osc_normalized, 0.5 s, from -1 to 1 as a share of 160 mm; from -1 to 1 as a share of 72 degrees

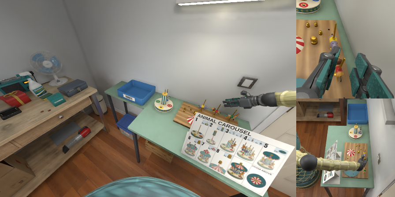R 872 -426 199, 50 56 -66, 74 -67 0, 30. Camera 133 21 711, 76 21 -62, 27 -96 0

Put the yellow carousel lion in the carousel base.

[0.018, -0.006, -0.033, -0.004, -0.003, 0.005, 0.46]
